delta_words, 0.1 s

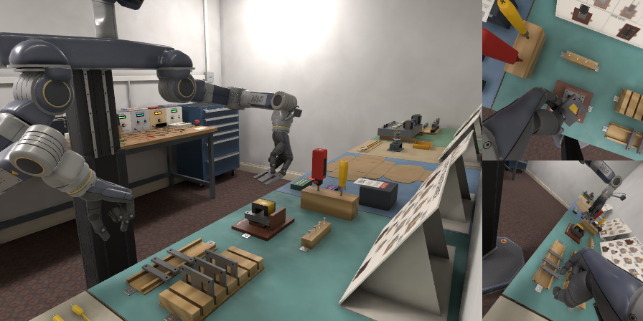R -279 316 628, 2 100 4, 61 -4 79, 15, tips 15 26 124, 15 68 125, 6 43 74, -10 40 66, -21 39 59. L 86 296 1000, -67 62 -41, -65 -75 -8, 0, tips 20 -61 114, 21 -74 127, 4 -71 125, -9 -33 68, -20 -33 62. Base. Camera 479, 0 25 97, 100 2 0

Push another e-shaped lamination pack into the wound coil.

R right 0 close 1t500500500i500500500m500500500r500500500l500500500 L right 20 down 15 away 39 tipnear 1 ccw 15 tipleft 4t500488491i500509499m500506498r500500499l501499500 B500500500
